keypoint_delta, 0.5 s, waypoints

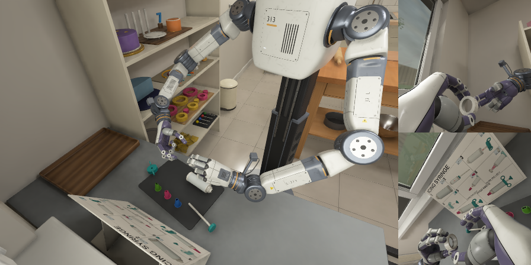R -112 520 539, 77 18 -61, -60 51 -61, 53, tips 15 13 125, 24 81 126, 6 80 125, -10 41 65, -22 39 59. L -49 539 487, -79 24 56, 47 82 32, 32, tips 16 -22 124, 24 -69 125, 6 -70 125, -10 -43 56, -22 -42 51. Camera 787, -4 64 77, 100 6 0

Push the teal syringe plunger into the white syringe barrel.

R515449476463626513443587527t500500500i500499500m500501500r500499501l500500500 L469547538540595422532632447t501485497i499509498m501504499r500500500l500500500
